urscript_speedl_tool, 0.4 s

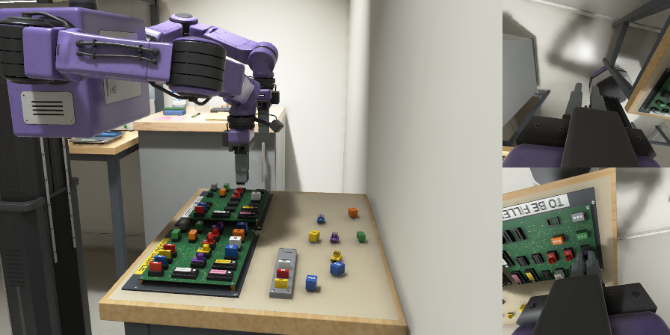R -25 302 1106, 0 100 0, 15 0 99, 9. L 36 230 1370, 1 100 0, -14 0 -99, 19. Base. Camera 357, 0 24 97, 100 1 0

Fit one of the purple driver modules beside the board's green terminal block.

speedl(in_tool([0.000, 0.001, 0.001, 0.00, 0.00, -0.01]), a=5) # right
rq_move(255) # right
speedl(in_tool([0.000, 0.000, 0.000, 0.00, 0.00, 0.00]), a=5) # left
rq_move(205) # left
set_base([0.000, 0.000, 0.000])
